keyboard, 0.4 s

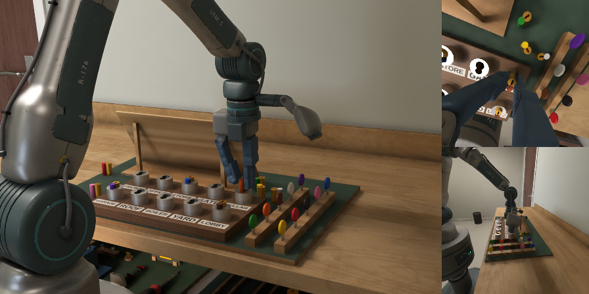R 34 420 1098, 2 100 0, 90 -1 -43, 14. Camera 498, -1 30 95, 100 5 0

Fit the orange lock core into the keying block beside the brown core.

> a1 f1 z15
